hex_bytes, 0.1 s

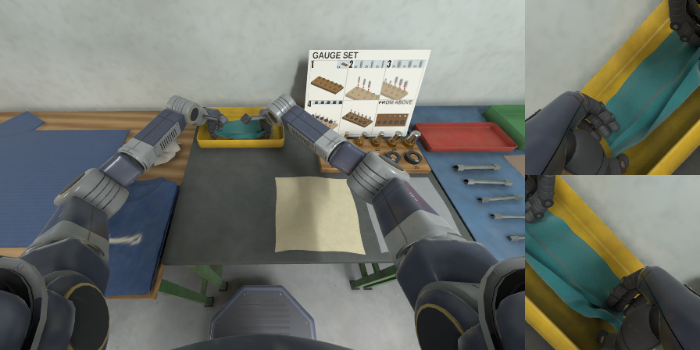R 13 554 603, 0 100 9, -24 -9 97, 31, tips 14 24 125, 21 70 125, 4 70 125, -13 70 121, -28 72 109. L -180 555 603, 0 100 9, -24 9 -97, 31, tips 15 -24 124, 21 -69 125, 4 -70 125, -13 -70 122, -28 -72 110. Base. Head 0 54. Camera 582, 0 82 58, 100 0 0

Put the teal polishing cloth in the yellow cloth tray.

7FF8027E78128017FFAE88008008008008008008008008008008008008008008007FA80E7DE800800800AC8800800800800800800800800800800800800800800800800800800800800
